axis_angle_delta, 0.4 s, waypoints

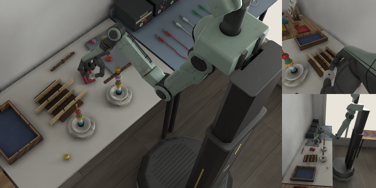R 544 195 178, -36 32 -88, 82 56 -13, 15, tips 23 32 129, 24 78 131, 8 54 78, -13 51 70. Base. Camera -325 785 1726, 35 -38 -85, -71 -70 2

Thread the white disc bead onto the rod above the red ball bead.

position: -3.0 8.5 4.0; rotation: 0.07 -0.03 -1.00 8.3; gripper: 0.0; thumb: 0.0 0.2 -0.1; index: 0.1 -0.4 -0.2; middle: 0.0 0.0 0.0; ring: 0.0 0.0 0.0
base: 0.0 0.0 0.0
